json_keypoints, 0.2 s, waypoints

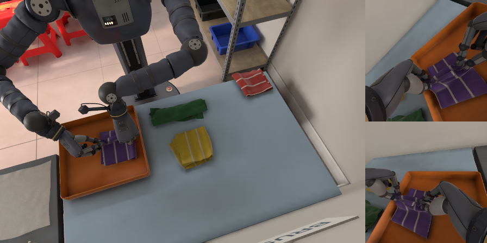R 513 -204 76, -13 73 -67, 98 -1 -20, 0, tips 15 39 125, 25 49 125, 7 51 127, -10 43 56, -22 42 51. L 521 -91 80, -20 2 -98, -98 1 20, 0, tips 15 -38 126, 26 -49 125, 6 -51 126, -10 -43 56, -22 -42 51. Base. Camera 900 44 847, -44 11 -89, 30 95 -3
{"right": {"points": [527.9, -292.6, 155.5, 502.9, -204.4, 77.5, 522.5, -204.6, 73.6], "thumb": [14.8, 38.8, 125.5], "index": [24.9, 49.2, 125.4], "middle": [7.2, 50.6, 126.9], "ring": [-9.7, 42.9, 55.9], "little": [-21.9, 41.9, 51.0]}, "left": {"points": [545.3, -93.0, 197.5, 511.4, -90.4, 82.0, 531.0, -90.6, 78.0], "thumb": [15.1, -37.7, 125.7], "index": [25.5, -49.2, 125.4], "middle": [5.8, -50.7, 125.9], "ring": [-10.1, -42.6, 55.7], "little": [-21.8, -41.6, 50.9]}, "base": [0.0, 0.0, 0.000]}

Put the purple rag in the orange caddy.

{"right": {"points": [536.2, -293.9, 147.6, 509.8, -206.2, 69.5, 529.3, -206.4, 65.1], "thumb": [16.5, 58.5, 118.2], "index": [21.2, 40.1, 121.6], "middle": [5.8, 41.3, 120.9], "ring": [-9.8, 42.4, 56.1], "little": [-21.6, 41.9, 50.9]}, "left": {"points": [556.5, -90.9, 189.0, 520.5, -88.4, 74.1, 540.0, -88.5, 69.7], "thumb": [16.8, -58.6, 118.1], "index": [21.3, -40.6, 122.1], "middle": [5.4, -42.5, 121.4], "ring": [-10.2, -42.7, 55.6], "little": [-21.5, -41.6, 50.9]}}
